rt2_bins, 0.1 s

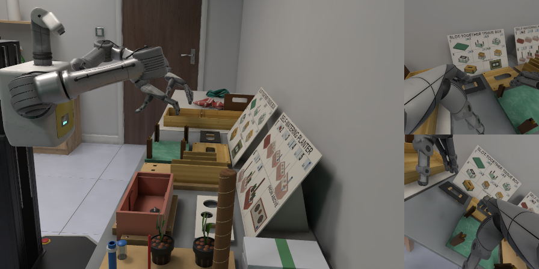R 460 197 142, 0 0 -100, 100 -9 0, 104, tips 6 -39 115, 25 142 112, 7 141 113, -12 142 109. L 548 339 184, -4 -50 -87, -100 7 0, 104, tips 9 10 133, 25 -112 135, 7 -113 135, -11 -113 131. Base. Camera 536 -1301 539, 8 95 -30, 100 -7 5

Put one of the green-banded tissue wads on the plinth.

0 130 124 129 128 128 128 0 128 129 129 128 125 131 128 125 132 128 125 132 128 128 128 128 128 128 0 128 128 128 128 128 128 128 128 128 128 128 128 128 128 128
